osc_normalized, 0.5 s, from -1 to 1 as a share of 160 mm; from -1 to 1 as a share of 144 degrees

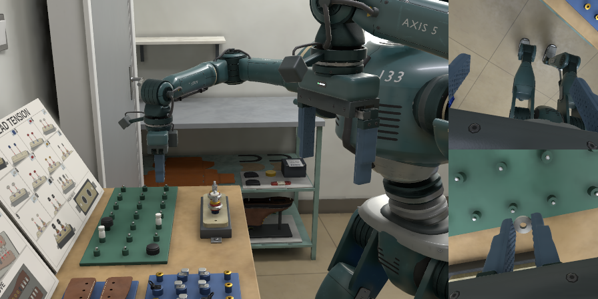R 404 -398 88, 1 0 -100, -40 -92 0, 19. L 359 211 301, 0 0 -100, 0 -100 0, 110. Base. Camera 772 729 518, -42 -86 -30, -90 44 -1

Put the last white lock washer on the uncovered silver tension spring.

[-0.512, 0.491, 0.124, 0.000, 0.000, 0.000, 0.76, 0.000, 0.000, 0.000, 0.000, 0.000, 0.000, -1.00, 0.000, 0.000, 0.000]
